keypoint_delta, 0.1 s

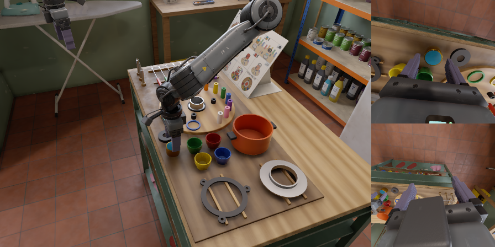R -441 418 947, 0 100 0, -58 0 81, 94. L -43 666 674, 0 100 0, -34 0 94, 64. Base. Camera 735, 0 65 76, 100 0 0

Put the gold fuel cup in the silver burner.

R500500500 L500514500498501500498501500 B500500500
